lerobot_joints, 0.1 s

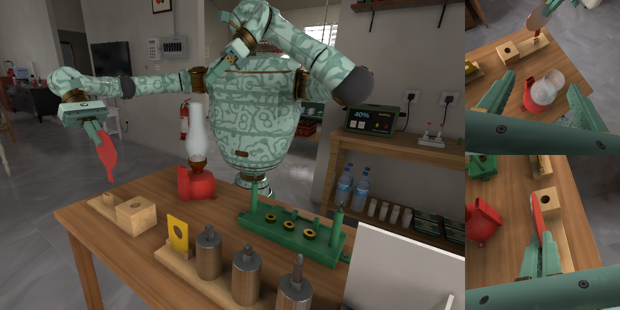R joints 89 52 -71 76 -87 86 -84, 603 -247 1001, 15 69 -71, 98 -21 0, 2. L joints 100 26 -52 125 115 -107 -105, 421 -2 1170, 40 -58 -71, -82 -57 0, 69. Torso joints 270. Base. Camera 1016 337 1196, -86 -38 -35, -41 91 2
{"right_j1.pos": 88.8, "right_j2.pos": 52.2, "right_j3.pos": -71.0, "right_j4.pos": 76.1, "right_j5.pos": -86.6, "right_j6.pos": 86.2, "right_j7.pos": -84.3, "right_grip.pos": 2, "left_j1.pos": 100.1, "left_j2.pos": 26.5, "left_j3.pos": -52.4, "left_j4.pos": 125.3, "left_j5.pos": 115.1, "left_j6.pos": -106.7, "left_j7.pos": -104.9, "left_grip.pos": 63, "t1.pos": 269.7, "forward.pos": 0.0, "left.pos": 0.0, "turn_left.pos": 0.0}

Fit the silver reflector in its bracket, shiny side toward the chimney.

{"right_j1.pos": 90.5, "right_j2.pos": 53.1, "right_j3.pos": -70.7, "right_j4.pos": 87.3, "right_j5.pos": -89.5, "right_j6.pos": 83.7, "right_j7.pos": -72.0, "right_grip.pos": 0, "left_j1.pos": 100.1, "left_j2.pos": 26.5, "left_j3.pos": -52.3, "left_j4.pos": 125.3, "left_j5.pos": 115.1, "left_j6.pos": -106.7, "left_j7.pos": -104.9, "left_grip.pos": 63, "t1.pos": 269.7, "forward.pos": 0.0, "left.pos": -0.1, "turn_left.pos": 0.0}
